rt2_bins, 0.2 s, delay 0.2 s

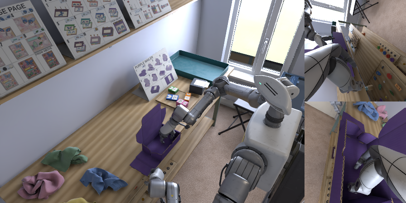R 569 -47 23, 5 -20 -98, 49 86 -15, 28, tips 14 20 134, 16 80 135, 7 47 80, -11 44 71. L 500 241 8, 67 -2 -75, 3 100 0, 28, tips 13 -20 134, 16 -81 136, 7 -47 80, -10 -43 71. Base. Camera 36 859 1172, 46 -64 -62, -82 -58 -1

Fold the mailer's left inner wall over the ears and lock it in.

0 128 128 128 128 128 128 150 128 128 128 128 128 128 128 128 128 128 128 128 140 127 138 125 131 128 186 128 128 128 128 128 128 128 128 128 128 128 128 128 128 128
